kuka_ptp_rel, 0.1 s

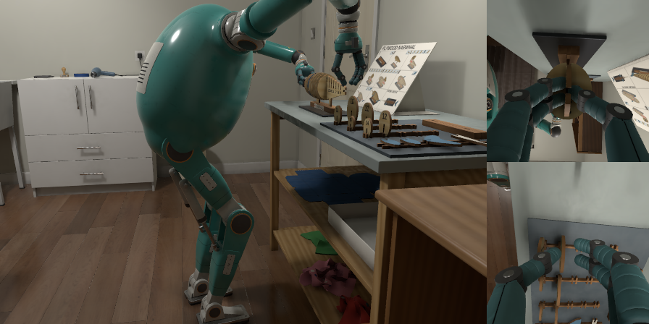R joints 92 113 -61 132 105 -80 49, 370 -352 943, 8 1 -100, 99 -7 8, 16, tips 0 -17 145, 12 16 147, -12 16 147. L joints 95 72 -82 77 -19 70 -10, 531 160 904, -20 -86 -47, 97 -23 1, 0, tips 0 9 145, 12 -8 146, -12 -8 146. Torso joints 402. Base. Camera -442 -1494 1017, 35 90 -24, 93 -37 -1

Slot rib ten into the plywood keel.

R: PTP_REL {A1 -1.05, A2 1.89, A3 -0.92, A4 -0.30, A5 -0.07, A6 1.24, A7 0.25}
R: GRIP(15.9)
L: PTP_REL {A1 0.00, A2 -0.05, A3 -0.01, A4 -0.08, A5 0.00, A6 0.03, A7 -0.01}
